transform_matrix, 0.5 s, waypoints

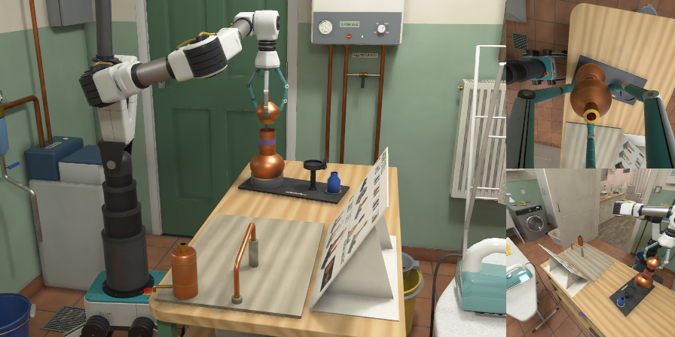R 542 -5 1093, 0 -1 -100, 86 -51 0, 78, tips 0 -44 199, 39 23 200, -41 24 199. Base. Camera 624 -1845 1522, -7 94 -33, 100 7 -1
matrix: 0.509 0.861 -0.001 0.542 0.861 -0.509 -0.006 -0.005 -0.006 0.002 -1.000 1.093; gripper: 0.078; thumb: 0.000 -0.044 0.199; index: 0.039 0.023 0.200; middle: -0.041 0.024 0.199
base: 0.000 0.000 0.000

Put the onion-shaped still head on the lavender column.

matrix: 0.500 0.866 -0.001 0.541 0.866 -0.500 -0.002 0.000 -0.003 0.000 -1.000 1.083; gripper: 0.063; thumb: 0.000 -0.025 0.196; index: 0.015 0.008 0.195; middle: -0.015 0.007 0.194
base: 0.000 -0.001 0.000
